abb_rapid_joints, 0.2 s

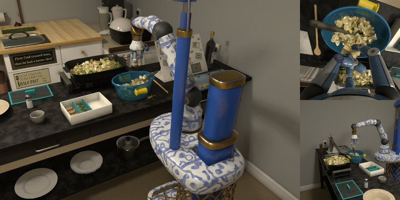R joints -26 28 -31 77 14 79 -81, 557 50 1053, -1 0 -100, 24 97 0, 23, tips 0 28 101, 14 5 146, -14 5 146. Torso joints 493. Base. Camera -864 725 1690, 76 -41 -50, -47 -88 2
MoveAbsJ [-26.5,28.3,-31.2,77.1,14.5,79.3,-80.9], vmax, fine, tool0;
g_MoveTo 22.9;
Set_thumb [0.0,28.3,100.9];
Set_index [14.3,5.2,145.6];
Set_middle [-14.0,4.9,145.8];
Set_torso [493.1];
Set_base [0.0,0.0,0.0];

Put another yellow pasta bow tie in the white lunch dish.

MoveAbsJ [-26.3,28.2,-31.2,77.2,14.6,79.2,-81.1], vmax, fine, tool0;
g_MoveTo 8.2;
Set_thumb [0.0,28.3,101.0];
Set_index [11.1,4.4,144.3];
Set_middle [-10.9,4.3,144.7];
Set_base [-7.2,40.7,5.5];
